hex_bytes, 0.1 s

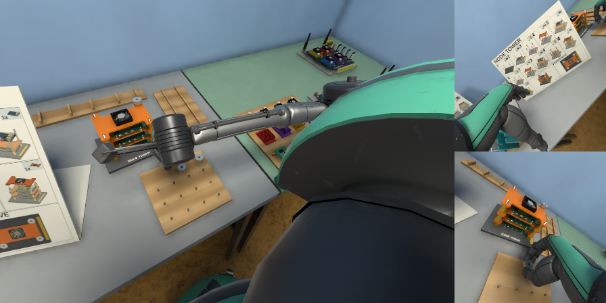R -107 438 311, -2 100 2, -31 -2 95, 13, tips 15 33 124, 24 59 125, 7 63 125, -10 41 57, -22 41 52. L -494 270 -116, 0 100 0, 29 0 -96, 96, tips 15 12 123, 21 -106 124, 4 -106 125, -13 -107 122, -28 -104 102. Base. Head -46 46. Camera 483, 7 78 62, 100 -9 0

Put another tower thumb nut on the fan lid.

81E88171A7F67F07E3FFE8008008008008008008008008008008008007FA8107F0800800800800800800000800800800800800800800800800800800800800800800800800800800800
